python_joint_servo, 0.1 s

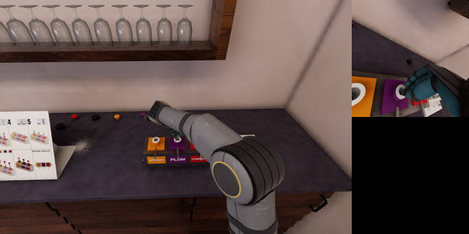R joints -14 20 16 92 -46 62 89, 523 131 163, 0 0 -100, 76 -65 0, 5, tips 13 29 105, 18 47 105, 3 47 105. Torso joints 578. Base. Camera 25 156 662, 78 -3 -63, -4 -100 0
arm.servo_j([-0.244, 0.347, 0.272, 1.614, -0.800, 1.077, 1.546])
arm.gripper.move(0.005)
arm.move_thumb(0.013, 0.029, 0.105)
arm.move_index(0.018, 0.047, 0.105)
arm.move_middle(0.003, 0.047, 0.105)
torso.move(0.578)
base.move(0.000, 0.000, 0.000)

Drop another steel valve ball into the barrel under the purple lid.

arm.servo_j([-0.245, 0.353, 0.269, 1.620, -0.805, 1.066, 1.554])
arm.gripper.move(0.000)
arm.move_thumb(0.013, 0.036, 0.103)
arm.move_index(0.017, 0.045, 0.104)
arm.move_middle(0.004, 0.043, 0.103)
